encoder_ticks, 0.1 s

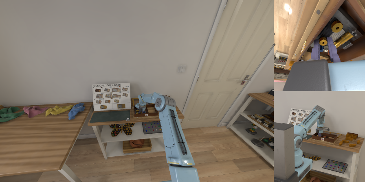R joints 8 65 27 65 -47 66 -133, 719 52 841, 1 0 -100, 70 72 1, 19. Torso joints 526. Base. Camera 29 176 1536, 85 -8 -52, -10 -100 0
2137,2782,2350,2782,1514,2802,536,19,526,0,0,2048

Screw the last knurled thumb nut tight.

2109,2774,2295,2782,1576,2792,812,0,525,0,0,2048
